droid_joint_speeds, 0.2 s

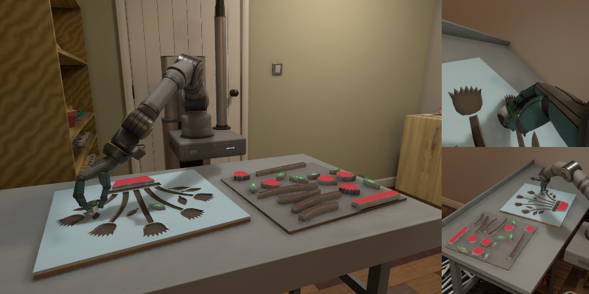R joints 16 58 -25 69 -23 28 79, 550 -377 46, 13 -8 -99, 12 -99 9, 15, tips 13 25 104, 18 52 105, 4 53 105. Torso joints 524. Base. Camera 1215 -286 329, -92 31 -24, 33 94 -2

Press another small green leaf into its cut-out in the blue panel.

[0.00, 0.00, 0.00, 0.00, 0.00, 0.00, 0.00, 0.85, 0.000, 0.000, 0.000, 0.000, 0.000, 0.000, 0.000, 0.000, 0.000, 0.000, 0.000, 0.000, 0.00]
